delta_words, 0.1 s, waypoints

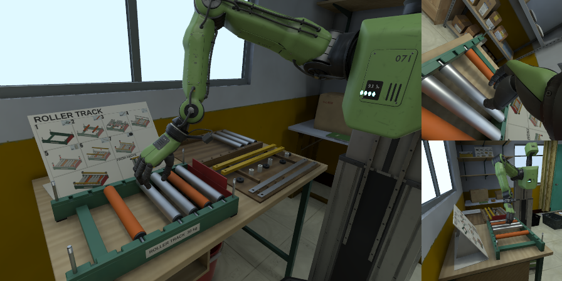R -145 327 554, -17 96 21, -73 2 -68, 36, tips 15 21 125, 21 72 126, 4 72 125, -12 72 122. Base. Camera 445, 1 34 94, 100 -4 0

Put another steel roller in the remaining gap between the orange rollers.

R up 10 tipaway 0 open 1t500500500i500500500m500500500r500500500 B500500500
